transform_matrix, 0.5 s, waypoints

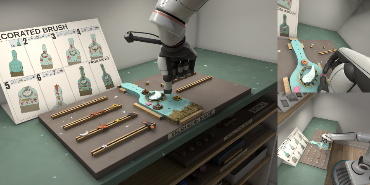R 460 -401 863, 1 -1 -100, 21 -98 1, 2, tips 24 50 155, 26 82 157, 9 64 89, -14 61 80, -31 60 72. Base. Camera 183 320 1205, 44 -80 -41, -89 -46 -4
matrix: 0.977 0.212 0.005 0.460 0.212 -0.977 -0.013 -0.401 0.002 0.014 -1.000 0.863; gripper: 0.002; thumb: 0.024 0.050 0.155; index: 0.026 0.082 0.157; middle: 0.009 0.064 0.089; ring: -0.014 0.061 0.080; little: -0.031 0.060 0.072
base: 0.000 0.000 0.000

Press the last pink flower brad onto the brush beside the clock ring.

matrix: 0.975 0.221 0.007 0.459 0.221 -0.975 -0.026 -0.419 0.001 0.027 -1.000 0.850; gripper: 0.000; thumb: 0.026 0.062 0.148; index: 0.028 0.072 0.151; middle: 0.009 0.064 0.088; ring: -0.014 0.061 0.079
